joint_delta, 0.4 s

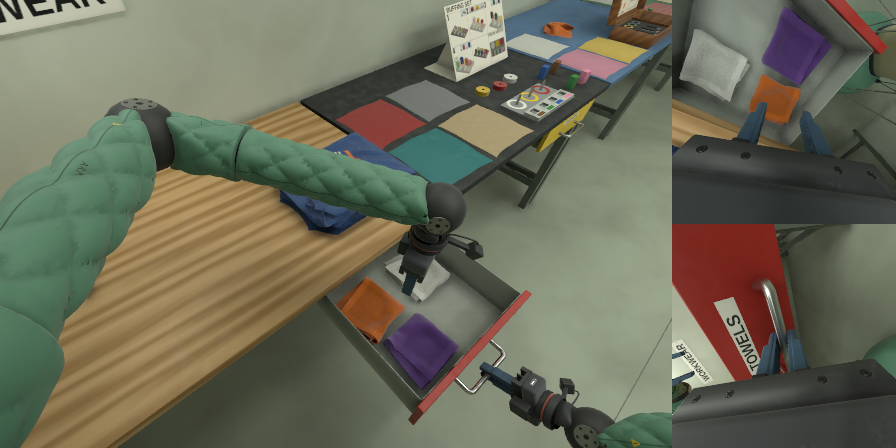R joints 24 81 -95 121 -89 -30 45, 390 -357 686, 68 57 -47, -36 -30 -88, 12. L joints 80 12 -102 114 78 -83 -18, 512 -168 891, -4 4 -100, -85 52 5, 47. Torso joints 735. Base. Head 0 48. Camera 139 -8 1492, 66 0 -75, 0 -100 0

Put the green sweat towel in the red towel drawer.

R500499500498500501505489 L526614511582496506552500 B500500500
